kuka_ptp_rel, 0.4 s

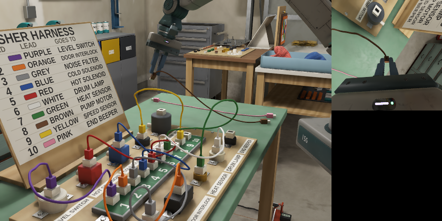R joints 34 37 -6 79 25 55 30, 599 -340 175, 33 10 -94, 93 13 34, 13. Torso joints 524. Base. Camera 672 871 417, -9 -95 -30, -100 9 0

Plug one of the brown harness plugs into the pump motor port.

PTP_REL {A1 -0.33, A2 -0.54, A3 0.81, A4 1.82, A5 5.94, A6 6.28, A7 10.70}
GRIP(0.0)
